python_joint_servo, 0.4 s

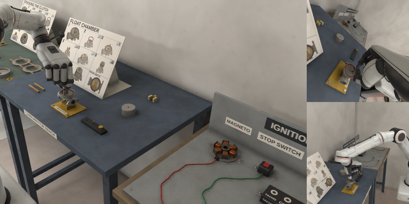R joints -43 36 73 -77 133 83, 525 277 101, -10 -12 -99, 1 -99 12, 0, tips 24 57 155, 27 75 157, 10 63 92, -14 60 81, -31 59 74. Torso joints 474. Camera -61 -750 717, 64 57 -51, 68 -73 4
arm.servo_j([-0.753, 0.633, 1.277, -1.343, 2.318, 1.450])
arm.gripper.move(0.000)
arm.move_thumb(0.024, 0.057, 0.155)
arm.move_index(0.027, 0.075, 0.157)
arm.move_middle(0.010, 0.063, 0.092)
arm.move_ring(-0.014, 0.060, 0.081)
arm.move_little(-0.031, 0.059, 0.074)
torso.move(0.474)

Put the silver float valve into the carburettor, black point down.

arm.servo_j([-0.752, 0.641, 1.280, -1.331, 2.304, 1.463])
arm.move_thumb(0.025, 0.061, 0.153)
arm.move_index(0.027, 0.070, 0.155)
arm.move_little(-0.030, 0.059, 0.074)
